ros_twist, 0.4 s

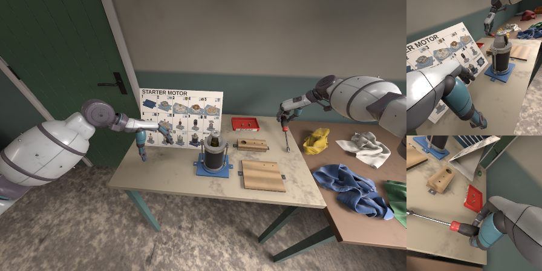R 942 -394 80, 19 -5 -98, 21 98 -1, 14, tips 16 34 153, 24 81 155, 9 56 79. L 619 245 126, -18 -25 -95, -81 58 0, 111, tips 21 8 153, 34 -123 155, 9 -124 154. Base. Camera 206 8 610, 72 7 -69, 9 -100 0

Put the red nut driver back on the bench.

right_twist: {linear: {x: 0.018, y: -0.002, z: -0.091}, angular: {x: -0.05, y: -0.25, z: 0.00}}
right_gripper: {position: 0.000}
right_thumb: {thumb_x: 0.000, thumb_y: 0.000, thumb_z: 0.000}
right_index: {index_x: 0.000, index_y: 0.000, index_z: 0.000}
right_middle: {middle_x: 0.000, middle_y: 0.000, middle_z: 0.000}
left_twist: {linear: {x: 0.000, y: 0.000, z: 0.000}, angular: {x: 0.00, y: 0.00, z: 0.00}}
left_gripper: {position: 0.111}
left_thumb: {thumb_x: 0.000, thumb_y: 0.000, thumb_z: 0.000}
left_index: {index_x: 0.000, index_y: 0.000, index_z: 0.000}
left_middle: {middle_x: 0.000, middle_y: 0.000, middle_z: 0.000}
cmd_vel: {linear: {x: 0.000, y: 0.000}, angular: {z: 0.000}}
